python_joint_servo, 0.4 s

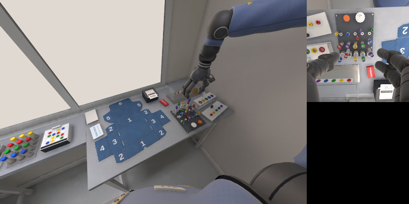R joints 141 52 -135 128 -71 21 55, 593 -343 250, 1 0 -100, -22 97 0, 77, tips 0 -50 176, 15 50 178, -15 50 178. Torso joints 750. Base. Camera 135 -20 668, 70 -10 -70, -14 -99 0
arm.servo_j([2.454, 0.907, -2.359, 2.230, -1.236, 0.362, 0.953])
arm.gripper.move(0.077)
arm.move_thumb(0.000, -0.050, 0.176)
arm.move_index(0.015, 0.050, 0.178)
arm.move_middle(-0.015, 0.050, 0.178)
torso.move(0.750)
base.move(0.000, 0.000, 0.000)

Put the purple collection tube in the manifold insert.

arm.servo_j([2.305, 0.816, -2.334, 2.204, -1.138, 0.270, 1.316])
arm.gripper.move(0.045)
arm.move_thumb(0.000, -0.034, 0.176)
arm.move_index(0.015, 0.031, 0.178)
arm.move_middle(-0.015, 0.031, 0.178)
